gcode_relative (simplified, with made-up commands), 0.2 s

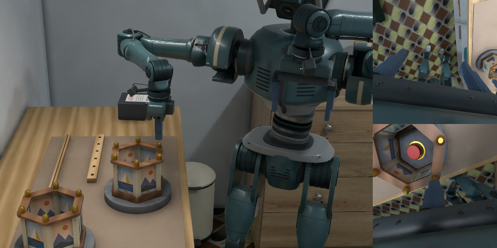R 292 -333 198, 0 0 -100, -96 -26 0, 0. L 486 113 439, 0 0 -100, 0 -100 0, 110. Base. Camera 1663 298 934, -84 -33 -42, -38 93 2

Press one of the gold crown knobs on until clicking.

T1 G91 G1 X0.0 Y0.0 Z-6.2
